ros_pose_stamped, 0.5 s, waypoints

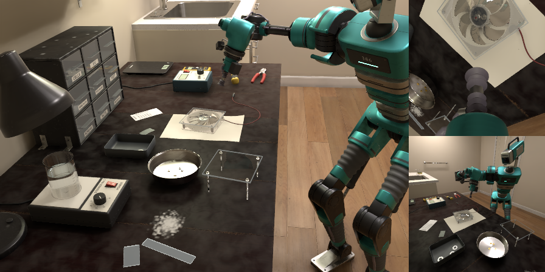R 436 -319 152, 37 -16 -92, -93 -13 -35, 40. Camera 1144 659 625, -47 -74 -48, -82 56 -5
pose: {position: {x: 0.4362, y: -0.3194, z: 0.1519}, orientation: {x: -0.726, y: 0.657, z: -0.194, w: 0.066}}
gripper: {position: 0.0400}

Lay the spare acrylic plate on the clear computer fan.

pose: {position: {x: 0.4355, y: -0.3179, z: 0.1536}, orientation: {x: -0.726, y: 0.657, z: -0.192, w: 0.066}}
